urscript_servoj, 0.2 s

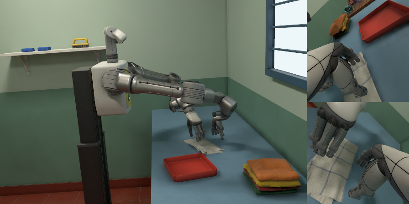R joints 75 36 -83 84 115 -50 -58, 632 -21 877, 0 0 -100, -26 97 0, 73, tips 11 6 134, 25 95 136, 7 95 135, -11 96 132. L joints 62 45 -91 123 31 -46 44, 498 -5 870, 4 0 -100, -42 91 -1, 73, tips 11 -6 134, 25 -96 135, 6 -95 135, -11 -96 131. Torso joints 764. Base. Camera 298 -1704 1482, -2 98 -22, 100 0 -7
servoj([1.3064, 0.6368, -1.4516, 1.4587, 2.0111, -0.8758, -1.0134]) # right
rq_move(76) # right
set_thumb([0.011, 0.006, 0.134]) # right
set_index([0.025, 0.095, 0.136]) # right
set_middle([0.007, 0.095, 0.135]) # right
set_ring([-0.011, 0.096, 0.132]) # right
servoj([1.0754, 0.7811, -1.5833, 2.1504, 0.5484, -0.7957, 0.7666]) # left
rq_move(76) # left
set_thumb([0.011, -0.006, 0.134]) # left
set_index([0.025, -0.096, 0.135]) # left
set_middle([0.006, -0.095, 0.135]) # left
set_ring([-0.011, -0.096, 0.131]) # left
set_torso([0.764])
set_base([0.000, 0.000, 0.0000])

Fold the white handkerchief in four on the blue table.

servoj([1.3062, 0.6108, -1.4497, 1.4611, 2.0012, -0.8766, -1.0104]) # right
rq_move(77) # right
set_thumb([0.012, 0.007, 0.133]) # right
set_index([0.025, 0.096, 0.135]) # right
set_middle([0.007, 0.096, 0.135]) # right
servoj([1.0751, 0.7790, -1.5852, 2.1484, 0.5430, -0.7932, 0.7601]) # left
rq_move(75) # left
set_thumb([0.012, -0.006, 0.134]) # left
set_base([0.000, 0.000, 0.0003])
